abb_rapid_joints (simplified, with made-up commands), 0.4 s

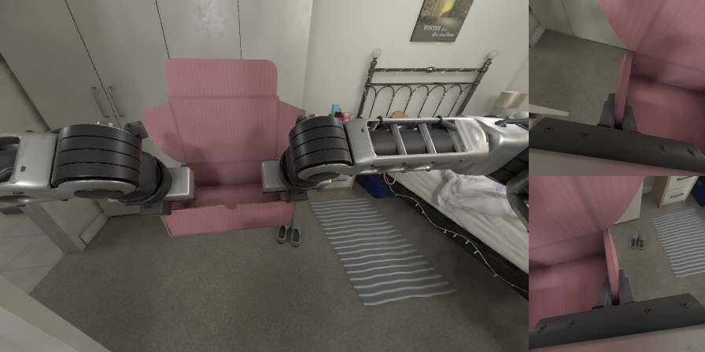R joints 101 38 -87 129 60 -92 90, 446 -100 224, 67 0 -74, 0 -100 0, 9. L joints 101 43 -88 131 61 -90 87, 445 125 223, 67 0 -74, 0 -100 0, 9. Torso joints 365. Base. Head -8 32. Camera 128 -12 460, 84 -12 -53, -14 -99 0
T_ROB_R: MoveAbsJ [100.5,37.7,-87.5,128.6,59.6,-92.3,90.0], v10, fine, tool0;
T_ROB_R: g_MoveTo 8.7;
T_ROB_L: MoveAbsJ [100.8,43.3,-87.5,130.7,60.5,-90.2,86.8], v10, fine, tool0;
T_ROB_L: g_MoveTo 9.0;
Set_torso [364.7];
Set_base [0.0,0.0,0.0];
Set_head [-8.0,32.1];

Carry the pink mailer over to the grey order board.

T_ROB_R: MoveAbsJ [100.5,38.0,-87.3,128.4,60.3,-92.1,89.3], v300, fine, tool0;
T_ROB_R: g_MoveTo 0.0;
T_ROB_L: MoveAbsJ [100.8,43.1,-87.6,130.9,60.0,-90.3,87.1], v300, fine, tool0;
T_ROB_L: g_MoveTo 0.1;
Set_base [62.3,-4.5,-8.1];
